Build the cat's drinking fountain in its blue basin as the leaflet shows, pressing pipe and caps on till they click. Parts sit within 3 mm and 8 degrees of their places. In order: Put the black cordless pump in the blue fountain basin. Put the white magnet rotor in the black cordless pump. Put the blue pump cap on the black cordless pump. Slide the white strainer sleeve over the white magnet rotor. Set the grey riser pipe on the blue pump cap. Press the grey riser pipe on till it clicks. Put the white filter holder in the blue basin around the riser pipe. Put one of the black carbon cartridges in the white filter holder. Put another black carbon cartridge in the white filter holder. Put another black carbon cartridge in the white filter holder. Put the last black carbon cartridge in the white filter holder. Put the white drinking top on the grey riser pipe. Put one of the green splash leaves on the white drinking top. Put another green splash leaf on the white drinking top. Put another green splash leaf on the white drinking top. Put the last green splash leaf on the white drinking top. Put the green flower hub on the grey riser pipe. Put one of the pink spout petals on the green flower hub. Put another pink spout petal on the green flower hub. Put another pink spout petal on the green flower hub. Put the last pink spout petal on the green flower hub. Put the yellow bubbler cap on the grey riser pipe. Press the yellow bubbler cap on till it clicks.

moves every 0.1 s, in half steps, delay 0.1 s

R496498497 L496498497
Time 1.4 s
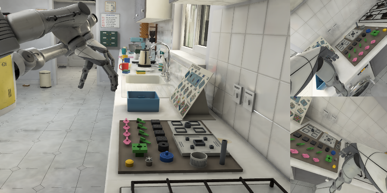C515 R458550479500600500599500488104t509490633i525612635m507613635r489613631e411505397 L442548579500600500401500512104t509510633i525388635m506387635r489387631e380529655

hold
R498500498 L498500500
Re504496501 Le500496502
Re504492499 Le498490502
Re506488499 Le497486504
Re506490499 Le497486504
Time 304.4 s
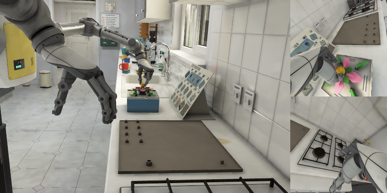C515 R468543382500600500597500475104t509490633i525612635m506613635r489613631e359479371 L498579636486599497424491564011t515469634i516431635m507452568r489453560e406498668

L490504501t508472490i505527489
L486504502499500496500t508474491i505526490
L486504502500500488500t508475491i504525490
L490504501500500484500t508475491
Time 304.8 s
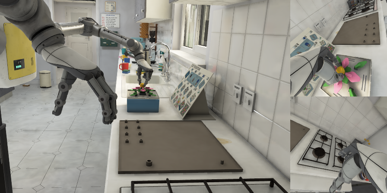C515 R468543382500600500597500475104t509490633i525612635m506613635r489613631e359479371 L497579636490599497424495565011t515469634i518430635m507451568r489453560e403497669

L496506501501500482500t508474491i503527489
L500510502500500484500t508472489i505529488
L500510502t508471489i505530487
Lt508469488i504533486
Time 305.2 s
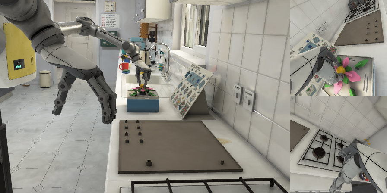C515 R468543382500600500597500475104t509490633i525612635m506613635r489613631e359479371 L497581636500600497424502565011t516468633i516430635m507451568r489453560e400497670

L498502500t508468487i506532486
Lt508469488i506531487
Lt508470488
Lt508471489i505530488
Lt504485496i502516495
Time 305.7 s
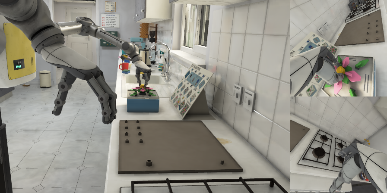C515 R468543382500600500597500475104t509490633i525612635m506613635r489613631e359479371 L498581636501600497424502564011t516468633i518430635m507452568r489453560e401497670

L498500500t500501500i499500500
hold
L496498501i499499500
Lt500500499
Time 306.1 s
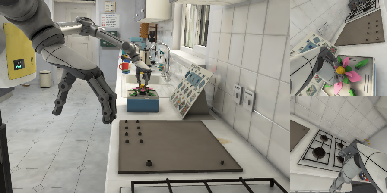C515 R468543382500600500597500475104t509490633i525612635m506613635r489613631e359479371 L498581636500600497424502565015t515471634i517428636m507451568r489453560e400497670

Li499499500
L498498500t499504500i499496500m500500501r500500501
L498496500t499506501i500494500m500499504r500502505
L498490500t499504501m500500505r500501505
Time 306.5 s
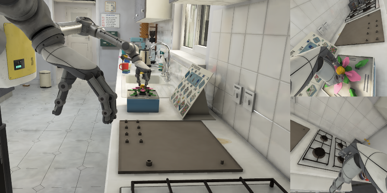C515 R468543382500600500597500475104t509490633i525612635m506613635r489613631e359479371 L497581636500600497424502564020t515474634i516424636m507451569r489454562e400497670

L498482500i501499500m500500506r500501506
L500476498502500500500i500501500m500500506r500501505
L503474494506500501500m500500504r500502505
L512478486
